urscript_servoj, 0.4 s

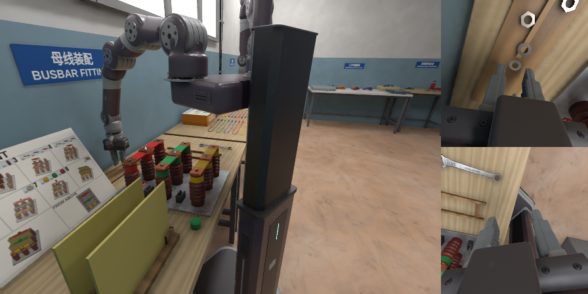R joints 35 28 21 131 -49 -1 48, 267 -332 1131, 1 1 -100, -56 -83 -1, 50. L joints 13 83 19 57 1 21 -58, 490 287 898, 1 0 -100, -70 -72 -1, 27. Torso joints 984. Base. Camera -461 564 1351, 65 -65 -39, -70 -71 1
servoj([0.6189, 0.4855, 0.3698, 2.2951, -0.8536, -0.0162, 0.8340]) # right
rq_move(121) # right
servoj([0.2298, 1.4446, 0.3245, 1.0009, 0.0166, 0.3591, -1.0157]) # left
rq_move(182) # left
set_torso([0.984])
set_base([0.000, 0.000, 0.0000])

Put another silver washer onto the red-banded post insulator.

servoj([0.6185, 0.4868, 0.3682, 2.2955, -0.8535, -0.0160, 0.8342]) # right
servoj([0.2259, 1.4437, 0.3253, 1.0003, 0.0157, 0.3569, -1.0102]) # left
set_base([0.000, 0.000, -0.0001])
